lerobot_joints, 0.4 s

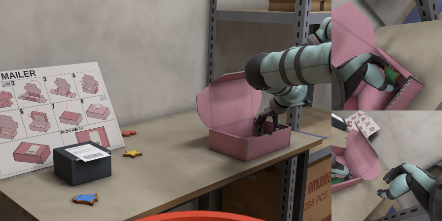R joints 91 83 -83 110 89 -38 43, 561 -228 230, 15 16 -98, 89 41 20, 29, tips 13 18 104, 18 60 105, 3 60 105. L joints 87 15 -89 76 64 -75 106, 537 -92 33, 0 0 -100, -98 18 0, 55, tips 13 -6 105, 18 -73 105, 3 -74 105. Torso joints 238. Base. Camera -271 1108 471, 72 -65 -25, -67 -74 1
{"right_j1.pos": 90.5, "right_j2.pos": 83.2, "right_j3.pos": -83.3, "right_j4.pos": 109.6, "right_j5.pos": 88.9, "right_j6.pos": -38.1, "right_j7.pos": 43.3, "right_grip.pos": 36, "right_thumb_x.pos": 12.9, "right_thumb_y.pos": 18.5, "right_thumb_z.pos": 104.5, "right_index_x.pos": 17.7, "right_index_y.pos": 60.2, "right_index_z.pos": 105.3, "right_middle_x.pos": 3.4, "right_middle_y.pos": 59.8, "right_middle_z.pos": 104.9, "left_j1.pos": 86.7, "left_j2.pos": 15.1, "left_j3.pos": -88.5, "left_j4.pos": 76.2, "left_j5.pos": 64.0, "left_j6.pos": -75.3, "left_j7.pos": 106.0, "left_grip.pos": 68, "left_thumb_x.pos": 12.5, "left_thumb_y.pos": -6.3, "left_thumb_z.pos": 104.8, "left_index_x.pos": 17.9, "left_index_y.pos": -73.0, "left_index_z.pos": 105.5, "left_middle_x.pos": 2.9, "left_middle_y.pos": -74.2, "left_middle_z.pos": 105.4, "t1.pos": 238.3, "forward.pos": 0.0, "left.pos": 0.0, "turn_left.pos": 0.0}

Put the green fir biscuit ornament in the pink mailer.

{"right_j1.pos": 90.5, "right_j2.pos": 83.2, "right_j3.pos": -83.3, "right_j4.pos": 109.6, "right_j5.pos": 88.9, "right_j6.pos": -38.1, "right_j7.pos": 43.3, "right_grip.pos": 36, "right_thumb_x.pos": 13.0, "right_thumb_y.pos": 18.2, "right_thumb_z.pos": 104.5, "right_index_x.pos": 17.6, "right_index_y.pos": 60.2, "right_index_z.pos": 105.3, "right_middle_x.pos": 3.4, "right_middle_y.pos": 60.0, "right_middle_z.pos": 105.0, "left_j1.pos": 86.5, "left_j2.pos": 15.4, "left_j3.pos": -88.6, "left_j4.pos": 76.6, "left_j5.pos": 63.7, "left_j6.pos": -75.1, "left_j7.pos": 106.1, "left_grip.pos": 49, "left_thumb_x.pos": 12.9, "left_thumb_y.pos": -17.6, "left_thumb_z.pos": 104.5, "left_index_x.pos": 17.0, "left_index_y.pos": -67.0, "left_index_z.pos": 105.4, "left_middle_x.pos": 3.8, "left_middle_y.pos": -69.2, "left_middle_z.pos": 105.1, "t1.pos": 238.3, "forward.pos": 0.2, "left.pos": 0.0, "turn_left.pos": 0.0}
